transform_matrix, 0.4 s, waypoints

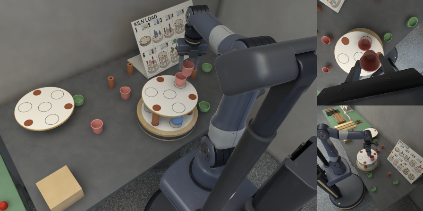R 391 -135 281, 0 -1 -100, -53 -85 1, 50. Base. Camera -151 501 974, 48 -44 -75, -61 -79 7
matrix: 0.850 -0.527 -0.001 0.391 -0.527 -0.850 -0.007 -0.135 0.003 0.006 -1.000 0.281; gripper: 0.050
base: 0.000 0.000 0.000

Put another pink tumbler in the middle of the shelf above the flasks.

matrix: 0.850 -0.526 0.000 0.398 -0.526 -0.850 0.000 -0.067 0.000 0.000 -1.000 0.238; gripper: 0.045
